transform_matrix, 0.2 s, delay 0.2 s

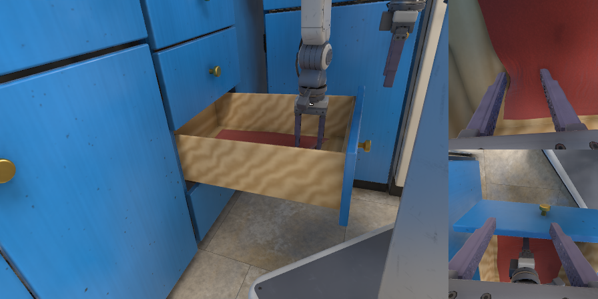R 472 -175 542, 6 5 -100, -70 71 -1, 78. L 582 -40 353, 3 3 -100, 70 71 4, 48. Camera -11 373 742, 85 -23 -48, -33 -94 -12
right matrix: -0.710 -0.702 0.061 0.472 -0.700 0.713 0.045 -0.175 -0.075 -0.011 -0.997 0.542; gripper: 0.078
left matrix: -0.713 0.701 0.031 0.582 0.702 0.712 0.028 -0.040 -0.002 0.041 -0.999 0.353; gripper: 0.048

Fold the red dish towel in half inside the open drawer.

left matrix: -0.713 0.700 0.030 0.594 0.701 0.712 0.029 -0.027 -0.001 0.042 -0.999 0.360
